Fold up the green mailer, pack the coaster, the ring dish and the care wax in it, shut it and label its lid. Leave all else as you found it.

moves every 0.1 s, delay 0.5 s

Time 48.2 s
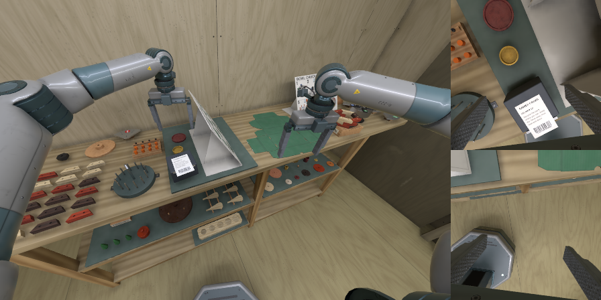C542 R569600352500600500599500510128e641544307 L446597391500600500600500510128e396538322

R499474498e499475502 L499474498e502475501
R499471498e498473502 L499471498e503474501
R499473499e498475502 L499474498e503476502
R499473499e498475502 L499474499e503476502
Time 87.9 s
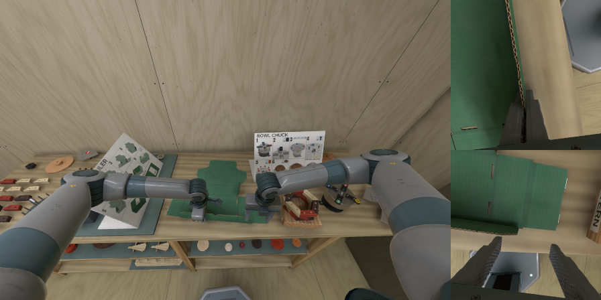C542 R536675321500600500600500492080e618586322 L474692331501600502492502400003e395598313

R482499530
R474499523
R471499515
R470499507
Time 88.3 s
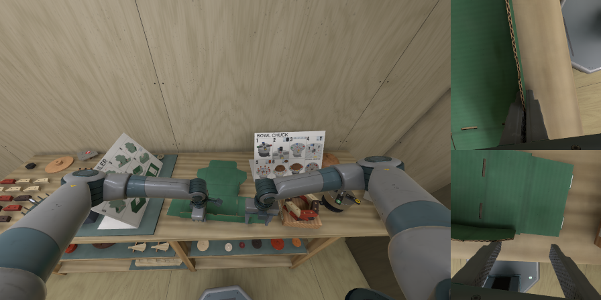C542 R537684326500600499600500492080e618590321 L474692331500600501492501400003e395598313

R472499500
R474499493
R477499488
R480499485
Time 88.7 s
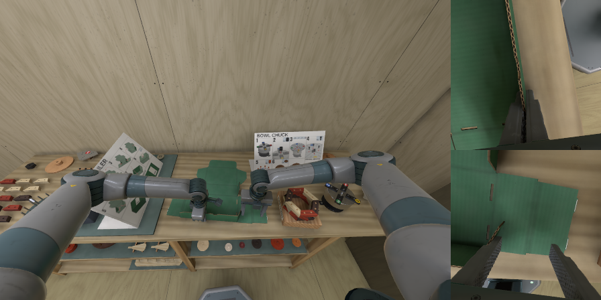C542 R533684334500600499600500492080e612589325 L474692331501600501492501400003e395598313

R485500485e488504504
R491500489
R498500495
R505500504
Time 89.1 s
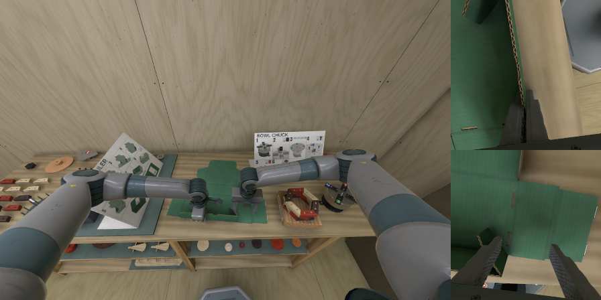C542 R523684336501600500600499492080e603591329 L474692331501600501492501400003e395598313

R513500513
R519500521497500501500
R520499523494500501500
R519499524490500501500
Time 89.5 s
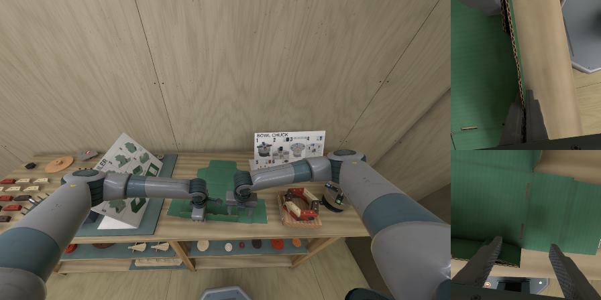C542 R518683331501600500600499491079e599593330 L474692331501600502492502400003e395598313

R516499527488500501500
R508500530485500501500
R500500533484500501500
R489500534483500501500
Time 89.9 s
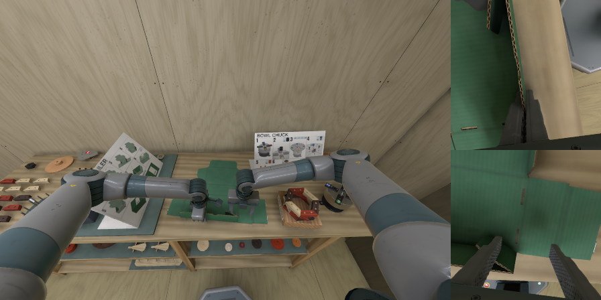C542 R521683335500600499600500492080e602591329 L474692331501600502492502400003e395598313

R483501534483500501500 L499509497
R481502533484500502500
R484503532485500502500
R490504529487500501500
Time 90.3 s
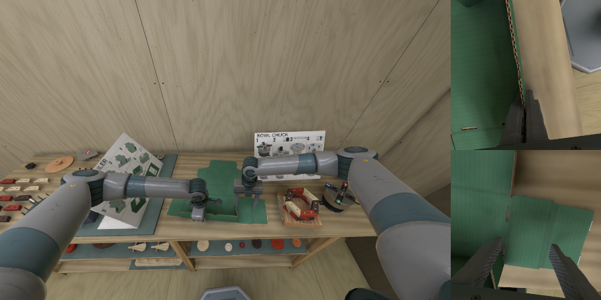C542 R527684344499599485600500492080e604589330 L474692331501600501492501400003e395598313

R495505524489500500500
R498505520492500500500
R500505519493500500500
R501504516494500500500
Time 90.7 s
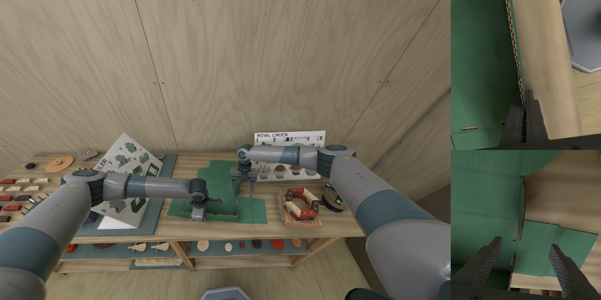C542 R522684356497593464600500492080e589591334 L474692331501600501492501400003e395597313

hold
hold
R501500500
hold
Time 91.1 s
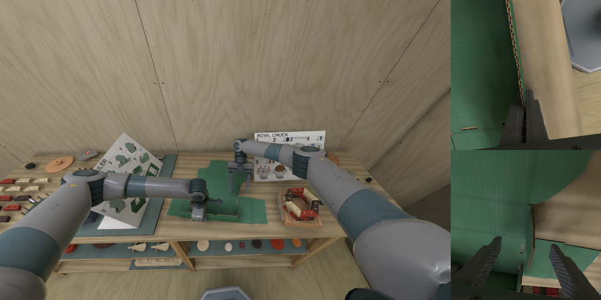C542 R519686366496587450600500492080e571595336 L474692330501600501492501400003e395597313

R501499499500500500500
hold
hold
R501500500500500500460
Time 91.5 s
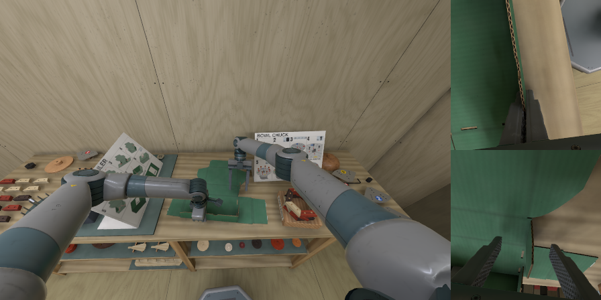C542 R519687370495584445600500492080e558596336 L475692330501600501492501400003e396597313

R502500501500501500460
R502499501500501500460
R502499500500501500461
hold
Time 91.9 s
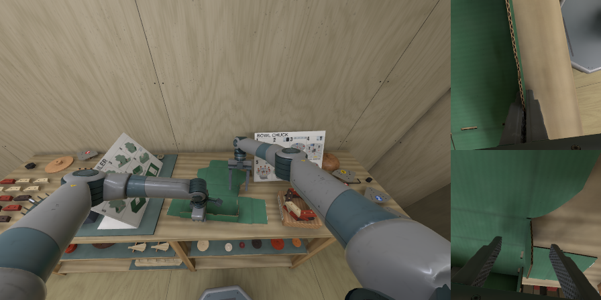C542 R519687370496584446600500492080e557596336 L474692331501600501492501400003e395597313

R501499499501500500500
R501498498505500499500
R501497497509500499500e537490504
R501496496512500499500
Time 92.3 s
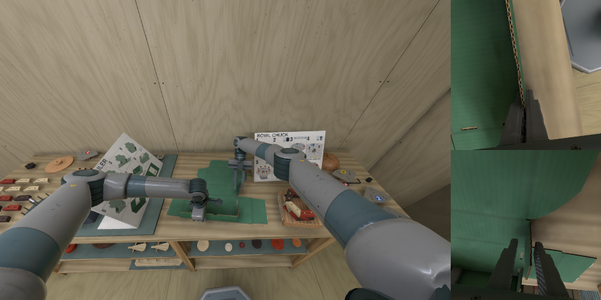C542 R520687371495584446600500491027e556596336 L474692331501600501492501400003e395597313

R501496496514500499500
R501495495518500498500
R500495494521500498500
R500495493523500498500
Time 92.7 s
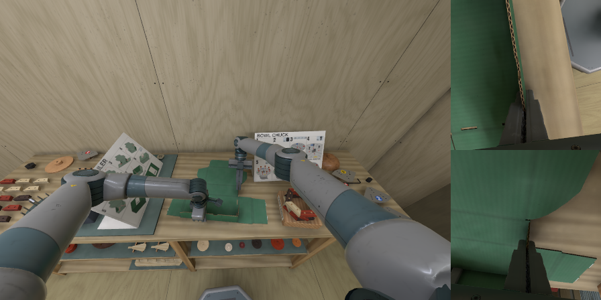C542 R520687371496585448600500491002e563595337 L475692331501600501492501400003e396597313

R500495492523500498500
R500496492523500498500
R500496491523500498500
R500497491522500498500
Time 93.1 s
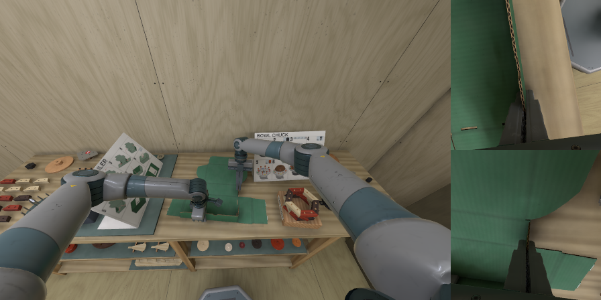C542 R520686370497592462600500491002e576591337 L474692331501600501491501400003e395598313

R500498491522500498500e512497497
R500498491522499498500e507501497
R500499490522499498500e504505497
R500500490522500498500
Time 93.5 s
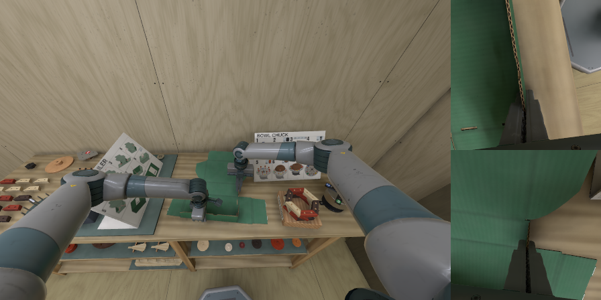C542 R519684368499599490600500491002e589586336 L474692331501600501491501400003e395598313

R499501490522500498500
R499502490522500498500
R499503491522500497500
R499504491521500497500
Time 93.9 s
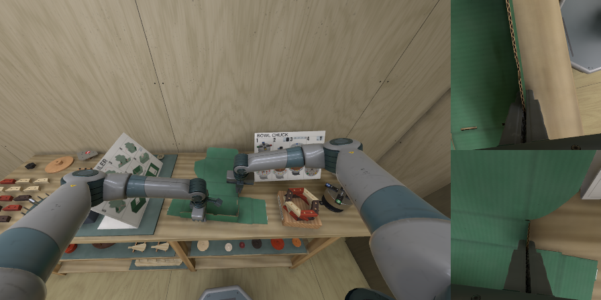C542 R519683365502598518600500491002e595585335 L474692331501600501491501400003e395598313

R499505491521500498500e486527493 L499509497499499501500
R500506491521500498500e484528492
R500507492522500498500e482530491
R500507492521500498500e481531489
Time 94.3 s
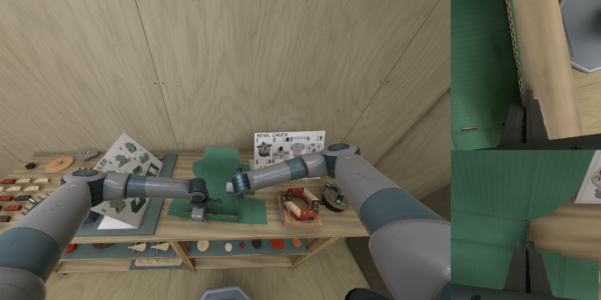C542 R519682362504589545600500491002e595590333 L474692331501600501491501400003e395598313

R500508494518500498500e482528489 L499506498
R500509495513500498500 L499502500499500501500
R500509497507500499500 L500500501
hold
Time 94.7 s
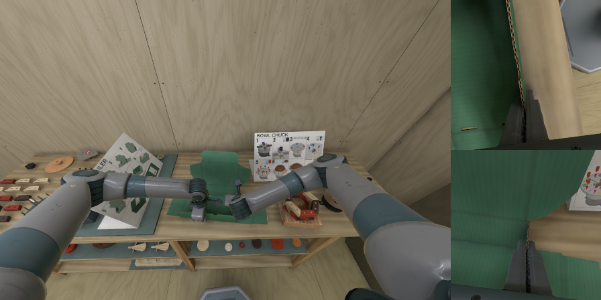C542 R519683360506573569600500491002e590600330 L474692331501600501491501400003e395598313

L500499501
hold
hold
L500500501499500501540
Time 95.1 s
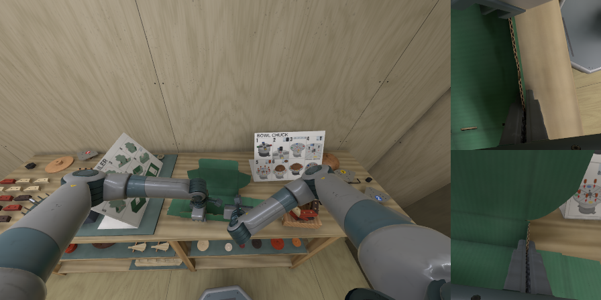C542 R518684357507553584600500491002e584610327 L474692331501600501491501400003e395598313

L500500501499500500540
L500500501500500500540
L500499500500500500521
hold
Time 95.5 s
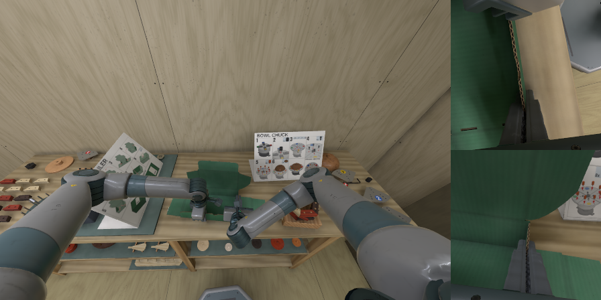C542 R518684357508551586600500491002e583611326 L474692331501600501491501400003e396597313

hold
L500499499
L501498498500499500500
L499495498
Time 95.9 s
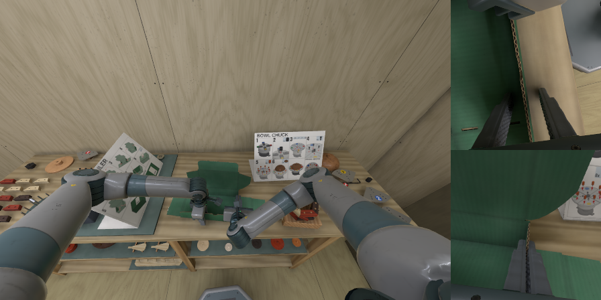C542 R518684357508551586600500491002e583611326 L474692331501600500491500400055e396597313

L495491499
L484487501500496500500e486488498
L467483504500489500500
L455483505500482500500
L454487505500478500500
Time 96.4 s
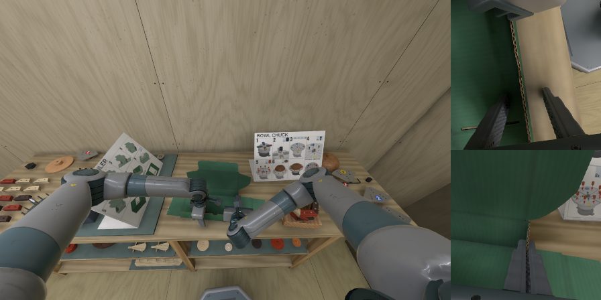C542 R518684357508551586600500491002e583611326 L474691331501600500491500400055e396597314

L461491503500477500500
L469496502499477500500
L475498501499477500500
L479499501500478501500
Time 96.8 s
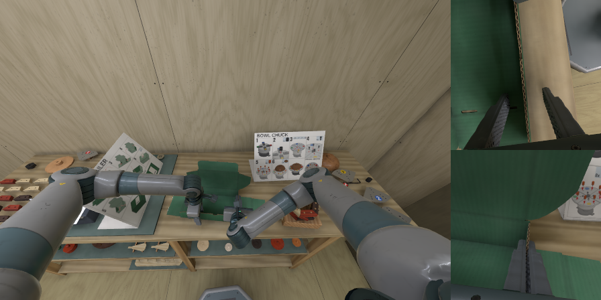C542 R518684357508551586600500491002e583611326 L465686332500600500502500400055e387593311

L484499500500478501500
L489499500500478500500
L493500500500477500500e495503494
L495500500500477500500e497502496
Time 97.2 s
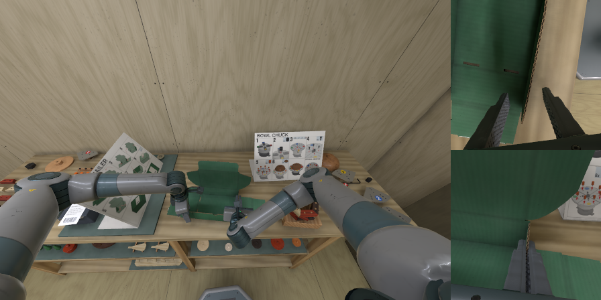C542 R519684357508551586600500490002e583611326 L454684333501600500527500404055e379591305

L495500501500477500500
L493500504500477500500
L493500509500477500500
L494499514500477500500
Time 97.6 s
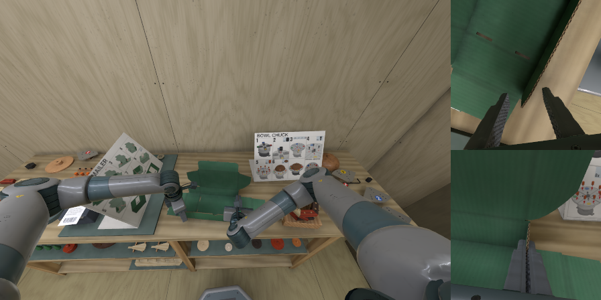C542 R518684357508551586600500490002e583611326 L448684333500600500552500414055e374592301

L498499516500478500500
L502499517500478500500
L509499517500478500500
L517500517500477500500
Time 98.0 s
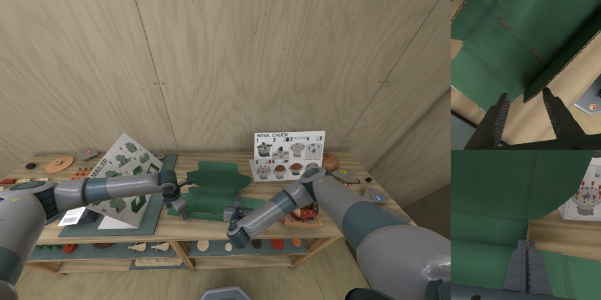C542 R518684357508551586600500490002e583611326 L446684334500600500574500432055e372593299

L525499513500477500500
L529499507500477500500
R500507500 L531499501501480500500e522509512
L530500495501485500500
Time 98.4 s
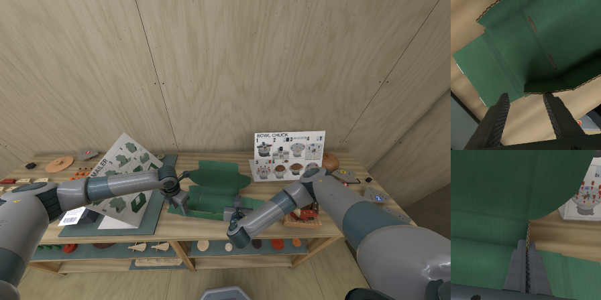C542 R519684357508551586600500490002e583611326 L445684340500600500589500455055e373595299

L528500490500491500500
L524500485
L519500483
L514500482
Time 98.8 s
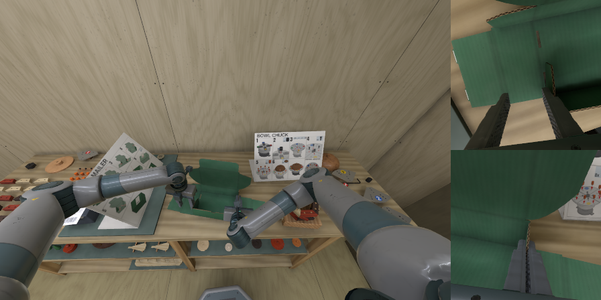C542 R519684357508551586600500490002e583611326 L453684343500600499598500481054e380598303

L509500484
hold
L500500499502500500500
L493500511505500499500
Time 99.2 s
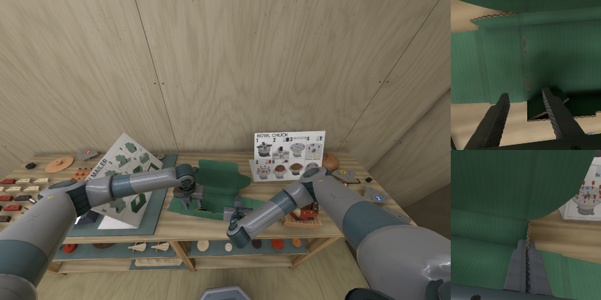C542 R518684357508551586600500491002e583611326 L462684340500600500600500492055e386601306

L487498520510500499500
L484495525516500499500
L484490526520501499500
L486485526523500498500
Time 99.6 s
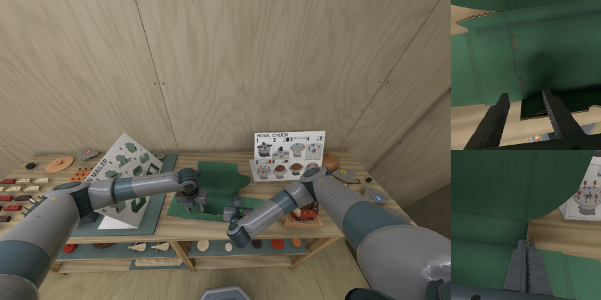C542 R518684357507552585600500491002e584611326 L465684336500600500600500492055e387603305

L485478527523500498500e477494485
L480472528522500498500e474490483
L474470531521500498500e472487482
L472472535521500498500
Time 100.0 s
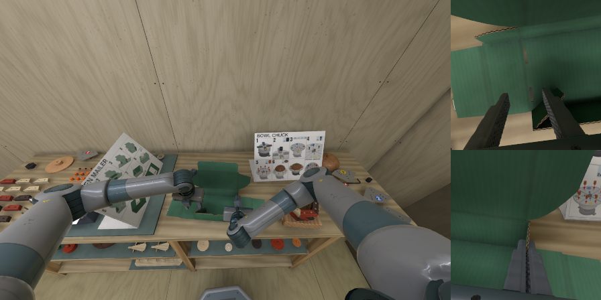C542 R518684357507552585600501491002e584611326 L460683344501599517600500492055e382602302

L474481538519500499500
L480494540516500499500
L488511540511500499500
L496528539507500500500
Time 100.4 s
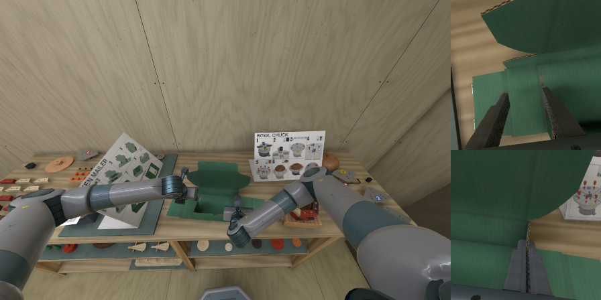C542 R518684357507552585600501491002e584611326 L455675352503592540600500492055e375600298

L501534529502500500500e517514508
L504529510497500501500
L503518490493500501500
L501512474489500501500
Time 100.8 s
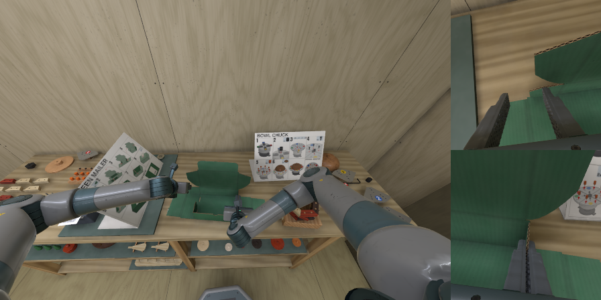C542 R518684357507552585600500491002e584611327 L446670366505581558600500492055e368598291

L501509468487500501500
L506506465486500501500
L516503466487500501500e507496510
L528501470492501501500e514502513
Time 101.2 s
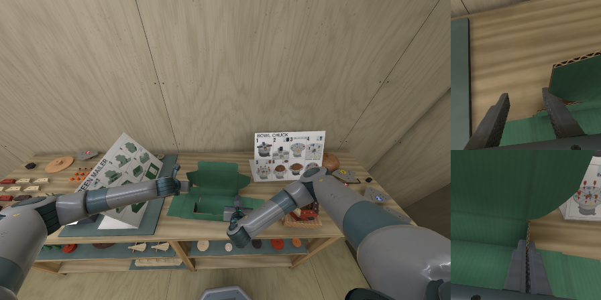C542 R518684357507552585600500491002e584611326 L445680374505580560600500492055e372602292

L535500477
L536500485
L534499495
L532499503
